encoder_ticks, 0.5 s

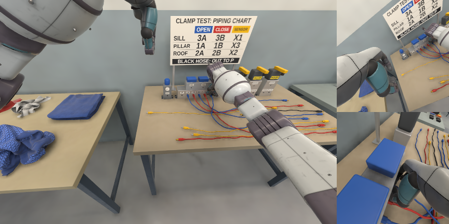R joints 94 26 -41 50 25 -92 104, 998 -395 32, 25 27 -93, 1 -96 -28, 0, tips 21 43 133, 28 70 137, 8 56 79. L joints 122 29 -56 113 67 -115 70, 654 22 430, 0 0 -100, -100 0 0, 13, tips 24 -34 133, 26 -81 135, 8 -55 93. Torso joints 419. Base. Head -4 40. Camera 226 -6 531, 76 -5 -64, -7 -100 0
3113,2340,1579,2621,2338,998,3232,0,21,43,133,28,70,137,8,56,79,3432,2373,1416,3335,2809,741,2847,13,24,-34,133,26,-81,135,8,-55,93,419,0,0,2048,2002,2503

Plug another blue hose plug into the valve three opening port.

3098,2386,1574,2721,2372,954,3233,6,21,38,133,26,77,137,8,56,80,3434,2372,1417,3335,2810,739,2847,13,24,-34,134,26,-81,135,8,-55,93,418,0,0,2048,2002,2503
